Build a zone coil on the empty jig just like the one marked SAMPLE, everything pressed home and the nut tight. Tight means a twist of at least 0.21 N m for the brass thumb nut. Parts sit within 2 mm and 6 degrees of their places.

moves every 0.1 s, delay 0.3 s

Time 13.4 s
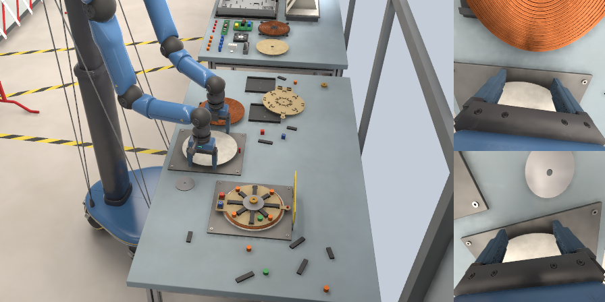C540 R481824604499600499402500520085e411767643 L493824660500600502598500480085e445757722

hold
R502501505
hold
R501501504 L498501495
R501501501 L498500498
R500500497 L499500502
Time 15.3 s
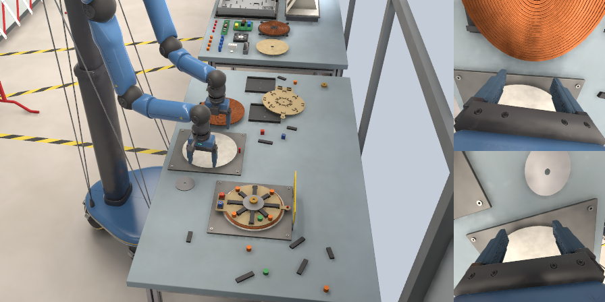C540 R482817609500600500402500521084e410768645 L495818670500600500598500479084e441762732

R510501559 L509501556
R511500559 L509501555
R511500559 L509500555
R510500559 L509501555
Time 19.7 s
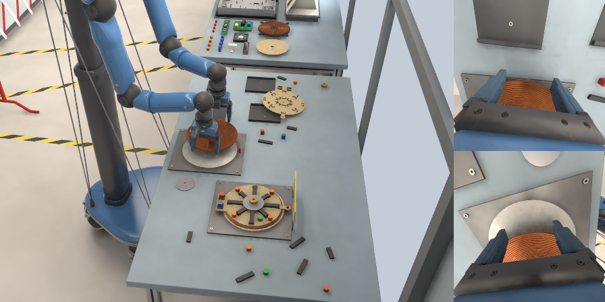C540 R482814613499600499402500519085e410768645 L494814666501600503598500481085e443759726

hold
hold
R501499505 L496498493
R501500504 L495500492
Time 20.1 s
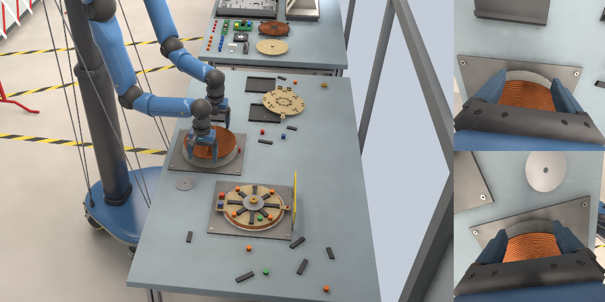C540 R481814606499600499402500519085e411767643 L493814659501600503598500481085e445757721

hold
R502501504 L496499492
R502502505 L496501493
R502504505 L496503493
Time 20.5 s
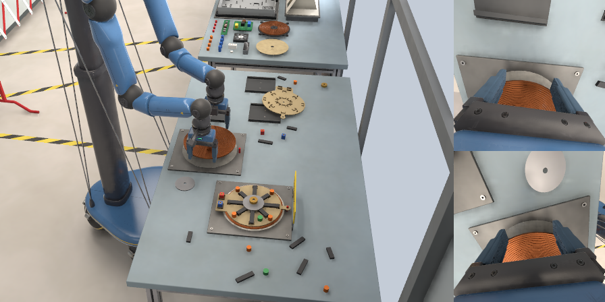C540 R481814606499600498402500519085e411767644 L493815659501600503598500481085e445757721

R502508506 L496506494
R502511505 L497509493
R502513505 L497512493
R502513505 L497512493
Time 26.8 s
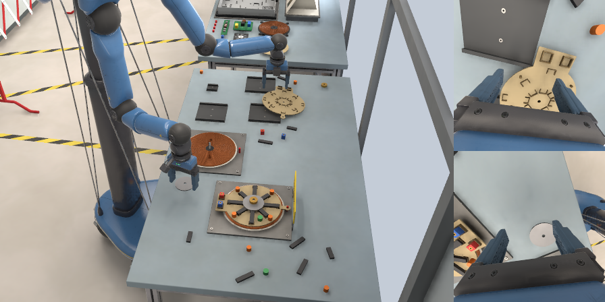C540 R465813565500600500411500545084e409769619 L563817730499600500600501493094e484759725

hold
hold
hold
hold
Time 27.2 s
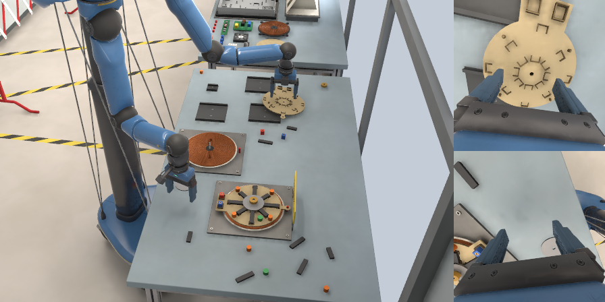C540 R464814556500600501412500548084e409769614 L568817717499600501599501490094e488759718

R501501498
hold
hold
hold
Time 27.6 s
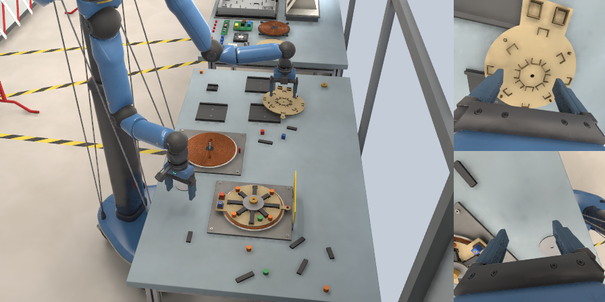C540 R464813558500600500412500548084e409769614 L568817718500600500599500490094e488759718

hold
hold
L503501499499501504500
L505503497498502508500
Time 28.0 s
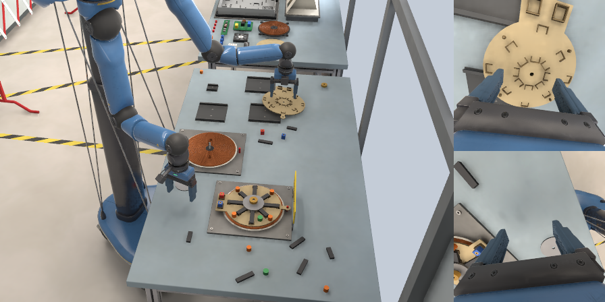C540 R464813557500600500412500548084e409769614 L568817717499600500599501490094e488759718

L505506498499501508500
L503509499499500505500
L501506500
hold
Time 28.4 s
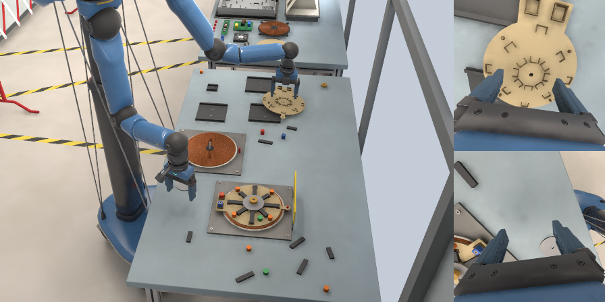C540 R464813557500600500412500548084e409769614 L569818717492600499599508488094e495755718

hold
hold
hold
hold
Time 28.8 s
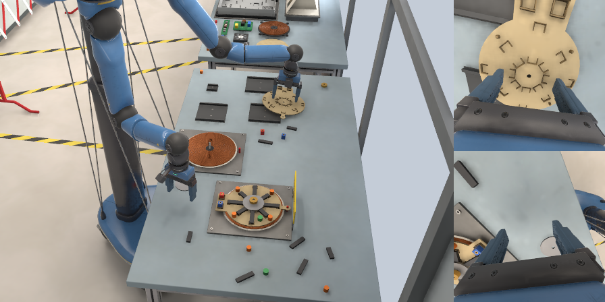C540 R464813557500600500412500548084e409769614 L570820717489599498599510488094e496754718

hold
L500500499
L500500499
hold
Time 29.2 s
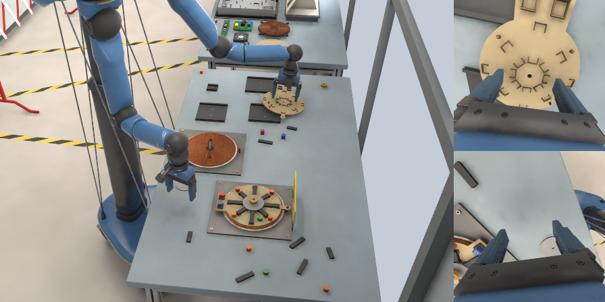C540 R464813557500600500412500548084e409769614 L570820717489599498599510488094e496754718

hold
L499507501
L499514501500500500460
L499510501500500500460
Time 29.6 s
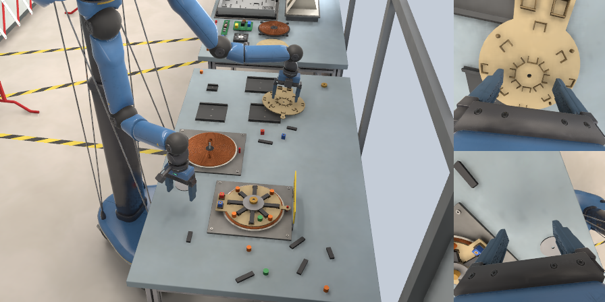C540 R464813557500600500412500548084e409769614 L570820717489599498599510488094e496754718

L500503500500501500460
L500500500500500500460
L499500500500500500490
L499500500500500500490
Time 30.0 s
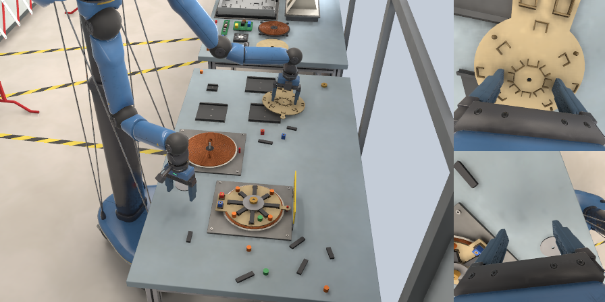C540 R464813557500600500412500548084e409769614 L570824717489599498599511488080e497754718

L500500500501500500490
hold
hold
hold
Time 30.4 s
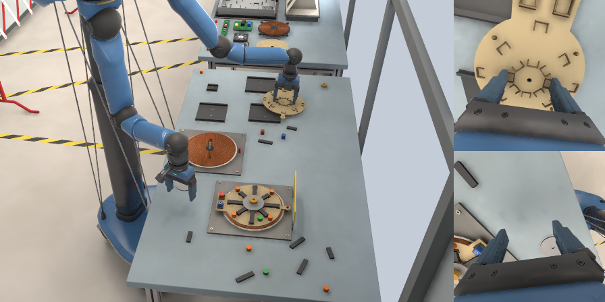C540 R464813557500600500412500548084e409769614 L570824717489599499599511488080e497754718

hold
L497489498
L493479493500499499500
L480480480500495499500
L467487467501490500500
L460493460502484500500
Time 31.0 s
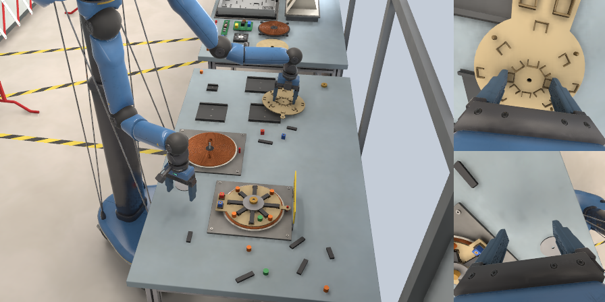C540 R464813557500600500412500548084e409769614 L569821716489599499599510488080e494756718

L459495459502479499500
L459496459502475499500
L459496459502474500500
L460497459502474499500
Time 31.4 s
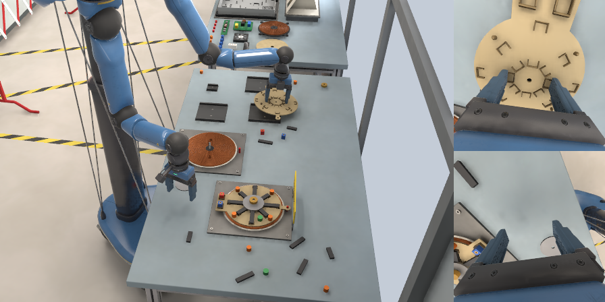C540 R464813557500600500412500548084e409769614 L555816702491600499599509508080e479763713

L459497459502473499500
L459496459501473499500
L459495459501473499500
L459496459501473499500
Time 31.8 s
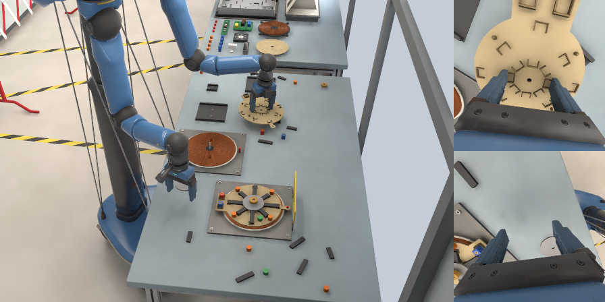C540 R464813557500600500412500548084e409769614 L535814682494600500586505550080e465767711

L459496459501473499500
L460496459500473499500
L460496459500474499500
L459496459500475499500
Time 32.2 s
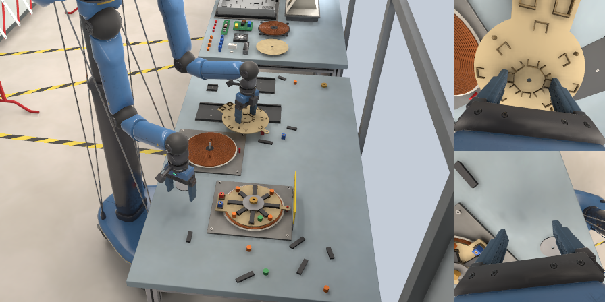C540 R464813557500600500412500548084e409769614 L519812666497600500563502578080e456768711

L459496458500476499500
L460496459500481499500
L462497462500487500500
L472503472500493501500
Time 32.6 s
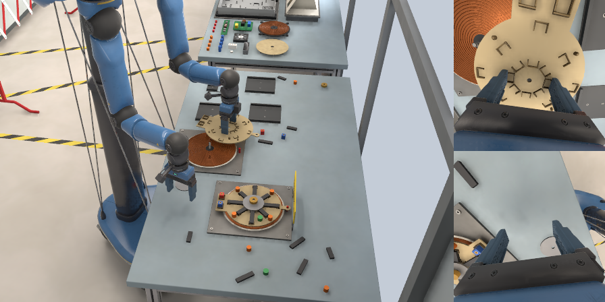C540 R464813557500600500412500548084e409769614 L502811648499600500528500596080e454768709

L483508482
L492506492
L498501497499500500500
hold
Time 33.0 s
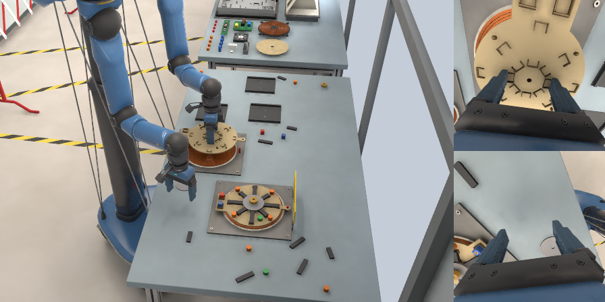C540 R464813557500600500412500548084e409769614 L488811634500600501512499599080e454768704

hold
L499501500
L499503499499499499500
L500504499
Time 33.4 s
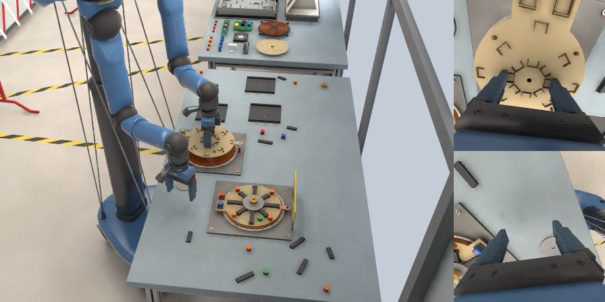C540 R464813557500600500412500548084e409769614 L487812632500600500512500599080e454768704

L500504500
L500507501
L500509501
L500509500
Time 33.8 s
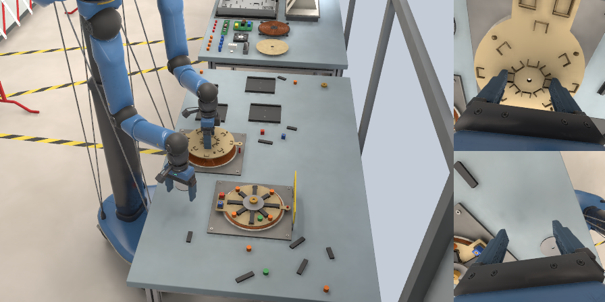C540 R464813557500600500412500548084e409769614 L487814632501600499511500599080e453768704

L499509500
L499509500
L500509500
L500505500
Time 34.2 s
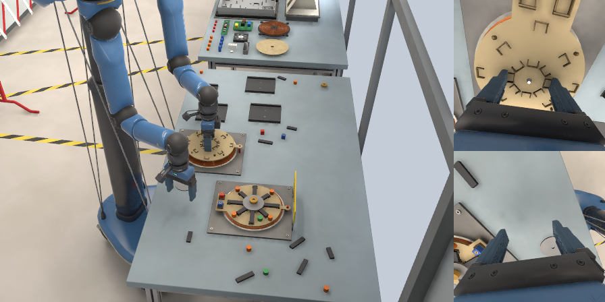C540 R464813557500600500412500548084e409769614 L487819632501600499511500599080e453768705

hold
hold
L500501500500500500511
L500500500
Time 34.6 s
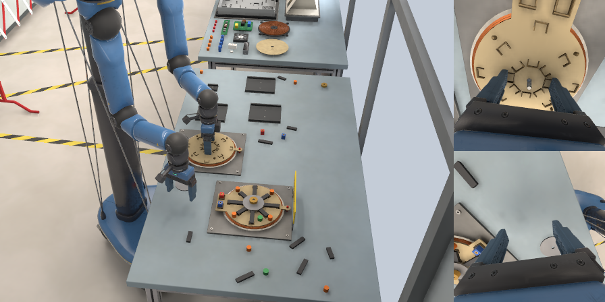C540 R464813557500600500412500548084e409769614 L486821632501600499511501599080e453768705

hold
hold
hold
hold
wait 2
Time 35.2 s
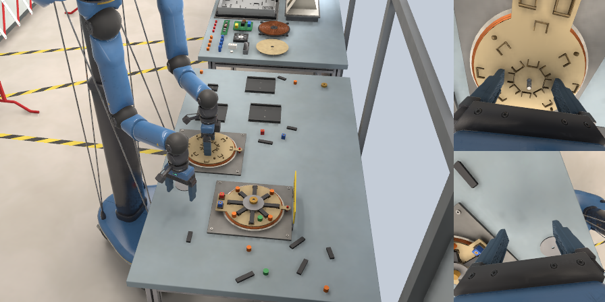C540 R464813557500600500412500548084e409769614 L486821632501600499511501599091e453768705

hold
hold
hold
L500499501
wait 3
L501490500500500500495
L506481501500501500472
L523484505500502500500
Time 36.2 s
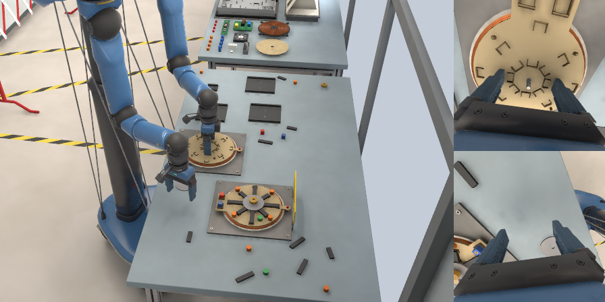C540 R464813557500600500412500548084e409769614 L486821632501600499511501599091e453768705

L539494510500502500460
L548501513501503500460
L551503513501505500460
L551504513500505500474
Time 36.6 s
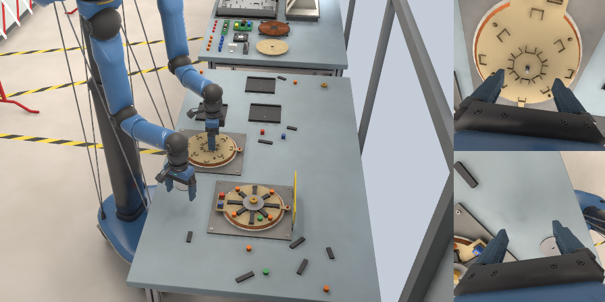C540 R464813557500600500412500548084e409769614 L498815636500600499513501599071e455768704

L550504512500505500500
L551504512500505500500
L551504513501505499500
L549505512501504499500
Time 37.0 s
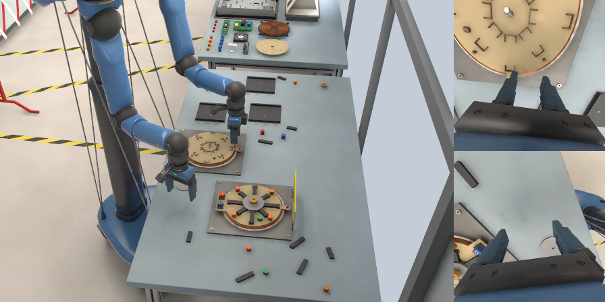C540 R464813557500600500412500548084e409769614 L518817641499600499520501598037e464765699

L545506511500504499500
L532508508
L518510505
L507507502
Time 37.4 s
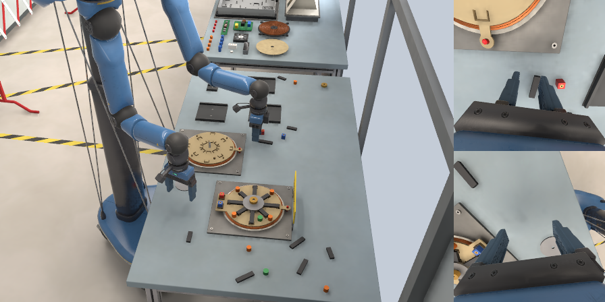C540 R464813557500600500412500548084e409769614 L540819646499600500527500596037e477761695

hold
L500500499500500500500
hold
hold
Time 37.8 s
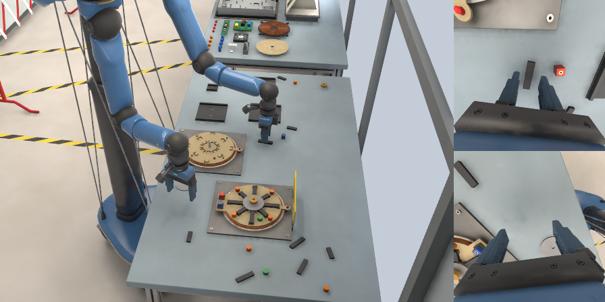C540 R464813557500600500412500548084e409769614 L545822648500600500527500596037e480760694

L500504500
L500508500
L500510500
L500509500
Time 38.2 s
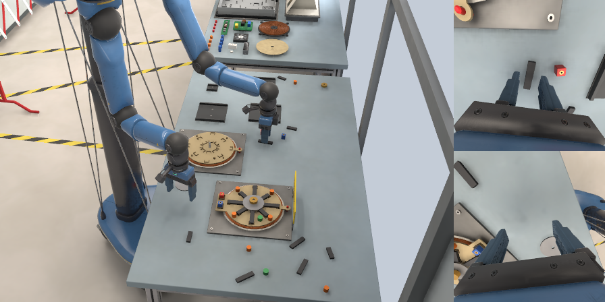C540 R464813557500600500412500548084e409769614 L545823647500600500527500596037e480759694

hold
hold
L500500500500500500463
hold
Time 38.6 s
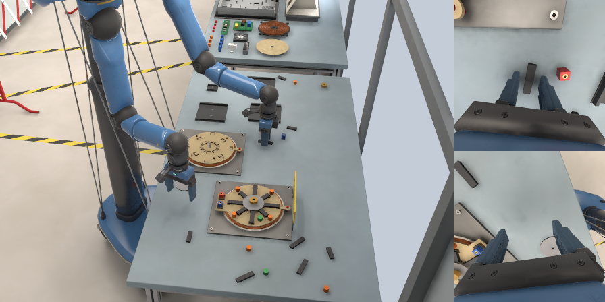C540 R464813557500600500412500548084e409769614 L545827647500600500527500596037e481759694

hold
hold
hold
hold
hold
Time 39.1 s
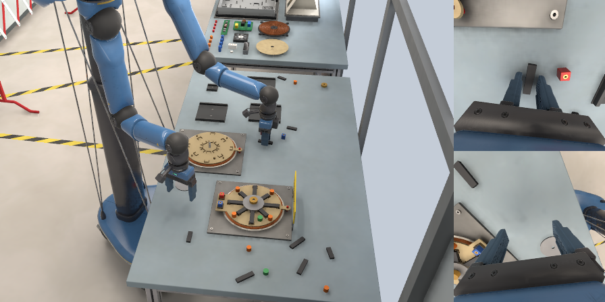C540 R464813557500600500412500548084e409769614 L545827647500600500527500596015e481759694

hold
L496488499
L488477496500499500500
L471479489500497500500
L453486482500495500500
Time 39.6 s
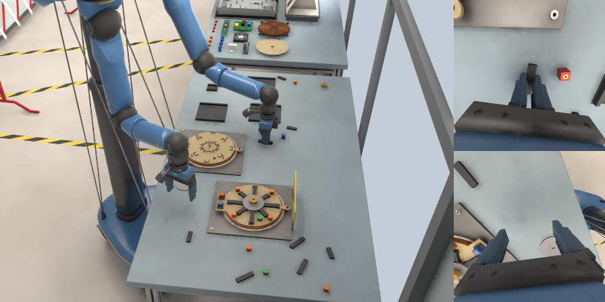C540 R464813557500600500412500548084e409769614 L544823647500600500527500596014e480759694

L444490479500494500500
L443492479500493500500
L444494479500493501500
L448495480500494501500
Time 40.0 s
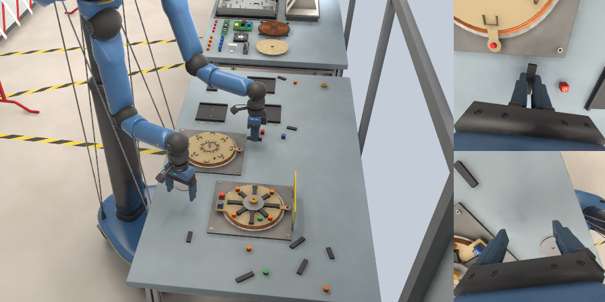C540 R464813557500600500412500548084e409769614 L527818640501600500521500598014e469764696

L461501485500496501500
L476507491
L489506495
L496502498
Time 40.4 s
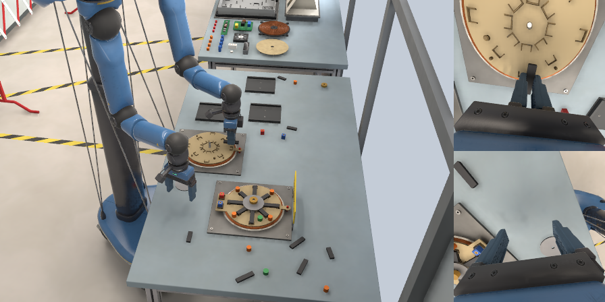C540 R464813557500600500412500548084e409769614 L504817631500600500512500599014e460766698

hold
hold
L500502501500499500500
L500505500
L500506500
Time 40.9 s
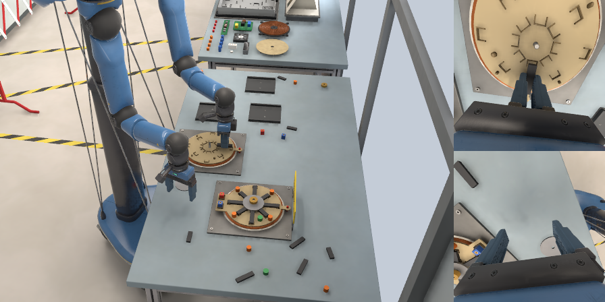C540 R464813557500600500412500548084e409769614 L502818630500600500512500599014e460766698

L500505500
L500504500
L500503500
L500502500
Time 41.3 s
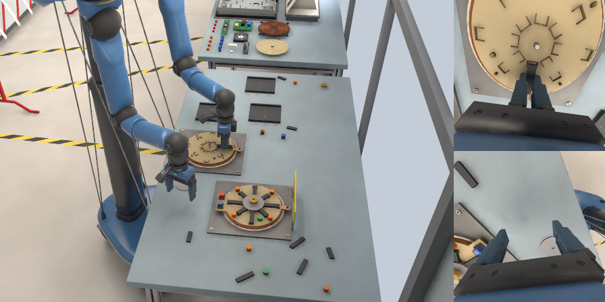C540 R464813557500600500412500548084e409769614 L502820631500600500511500599014e460766698

hold
hold
L500501500500500500511
L500500500
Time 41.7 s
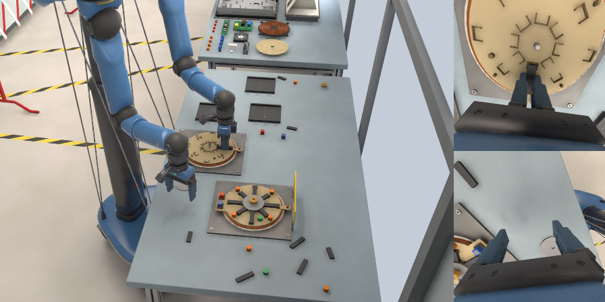C540 R464813557500600500412500548084e409769614 L502821630500600500511500599014e460766698

hold
hold
hold
hold
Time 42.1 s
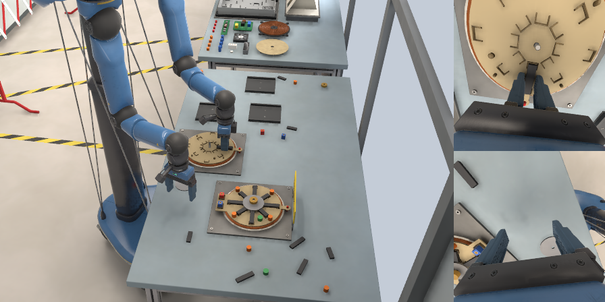C540 R464813557500600500412500548084e409769614 L502821630500600500511500599025e460766698

hold
L502487502
L508477505500500500506
L525483513500501500500
L541495522500503500510
L550501527500504500500
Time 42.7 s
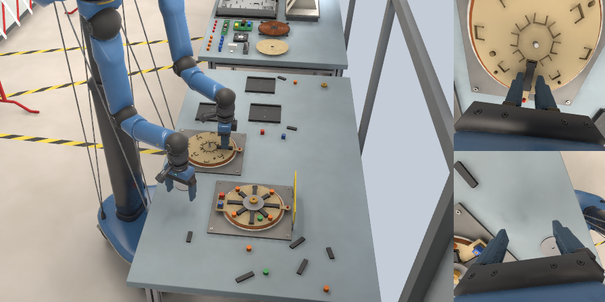C540 R464813557500600500412500548084e409769614 L504816631500600500511500599025e460766698

L553504529501505500500
L553504529501506499500
L552504528500506499500
L552504528500506499500
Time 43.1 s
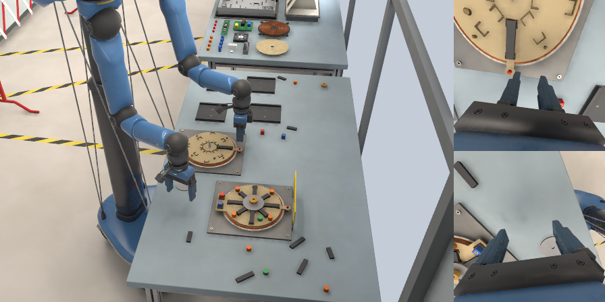C540 R464813557500600500412500548084e409769614 L527815644499600500518500598035e467764698

L552504528500506499503
L552504528500506500500
L552504528500505500500
L552504528500505499500
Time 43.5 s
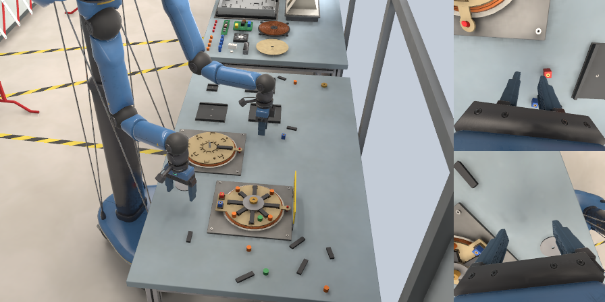C540 R464813557500600500412500548084e409769614 L550817657499600500527500596035e479761698

L548505526501504499500
L535508519
L521510511500501499500
L509507505
